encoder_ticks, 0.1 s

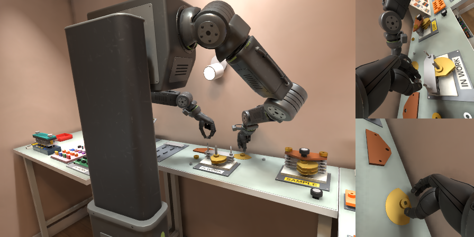R joints 29 37 -55 79 42 -37 7, 530 -180 43, 0 0 -100, 87 49 0, 37, tips 12 15 105, 20 64 106, 5 64 105, -8 34 55, -18 33 50. L joints 54 27 -92 102 46 -44 15, 411 -44 129, 0 0 -100, -37 93 0, 7, tips 13 -30 104, 20 -49 105, 5 -50 104, -9 -36 47, -18 -35 43. Torso joints 882. Base. Camera -497 -403 425, 85 48 -20, 47 -88 -8
2376,2465,1419,2950,2521,1632,2131,37,12,15,105,20,64,106,5,64,105,-8,34,55,-18,33,50,2666,2355,1006,3205,2568,1550,2216,7,13,-30,104,20,-49,105,5,-50,104,-9,-36,47,-18,-35,43,882,0,0,2048

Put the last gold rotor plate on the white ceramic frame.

2375,2449,1412,2910,2528,1659,2113,37,12,15,105,20,64,105,5,64,105,-8,34,55,-18,33,50,2654,2353,1002,3188,2561,1565,2209,0,15,-41,100,19,-43,103,5,-44,102,-9,-36,47,-18,-35,43,882,0,0,2048
